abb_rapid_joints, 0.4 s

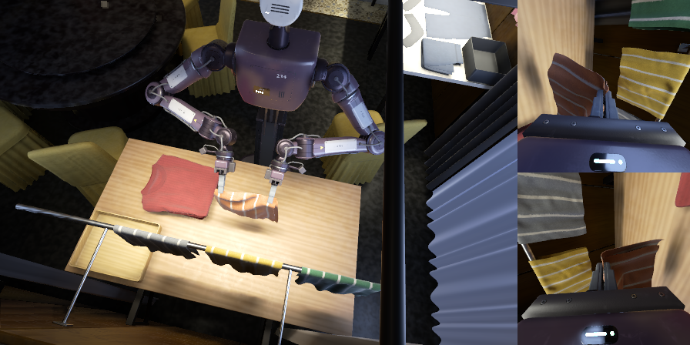R joints 29 53 -57 132 -6 -71 -13, 502 -115 1177, 82 7 -57, -57 0 -82, 3. L joints 38 48 -66 130 -9 -76 -7, 501 82 1178, 82 -7 -57, 57 0 82, 2. Torso joints 940. Base. Camera 942 78 2265, -45 -5 -89, -20 98 4
T_ROB_R: MoveAbsJ [28.6,52.8,-56.9,132.0,-6.2,-70.7,-13.3], vmax, fine, tool0;
T_ROB_R: g_MoveTo 2.6;
T_ROB_L: MoveAbsJ [37.9,47.8,-65.8,129.8,-9.0,-75.8,-7.3], vmax, fine, tool0;
T_ROB_L: g_MoveTo 2.4;
Set_torso [939.6];
Set_base [0.0,0.0,0.0];

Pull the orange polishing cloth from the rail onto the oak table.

T_ROB_R: MoveAbsJ [28.6,52.8,-56.9,132.0,-6.3,-70.8,-13.4], vmax, fine, tool0;
T_ROB_R: g_MoveTo 4.2;
T_ROB_L: MoveAbsJ [37.6,47.7,-65.5,129.7,-9.1,-75.8,-7.3], vmax, fine, tool0;
T_ROB_L: g_MoveTo 0.0;
